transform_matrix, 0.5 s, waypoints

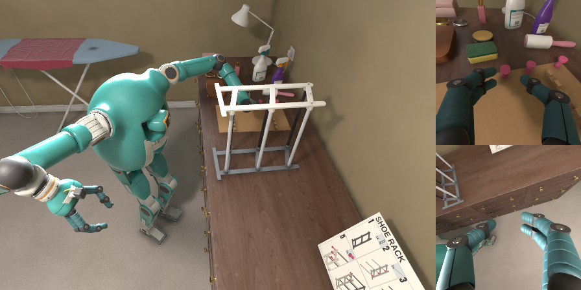R 363 -512 448, 49 31 -81, 35 -93 -13, 42, tips 0 -30 146, 12 29 146, -12 29 146. L 366 634 83, -21 85 -49, 96 26 4, 40, tips 0 29 145, 12 -28 146, -12 -28 146. Base. Camera 777 -698 1105, -29 63 -72, 89 46 4
right matrix: 0.796 0.351 0.493 0.363 0.220 -0.926 0.305 -0.512 0.564 -0.135 -0.815 0.448; gripper: 0.042; thumb: 0.000 -0.030 0.146; index: 0.012 0.029 0.146; middle: -0.012 0.029 0.146
left matrix: -0.162 0.965 -0.206 0.366 0.464 0.259 0.847 0.634 0.871 0.042 -0.490 0.083; gripper: 0.040; thumb: 0.000 0.029 0.145; index: 0.012 -0.028 0.146; middle: -0.012 -0.028 0.146
base: 0.000 0.000 0.000

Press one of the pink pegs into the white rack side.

right matrix: 0.798 0.353 0.488 0.363 0.224 -0.926 0.303 -0.512 0.559 -0.133 -0.818 0.448
left matrix: -0.026 0.992 -0.124 0.352 0.320 0.126 0.939 0.680 0.947 -0.016 -0.321 0.086
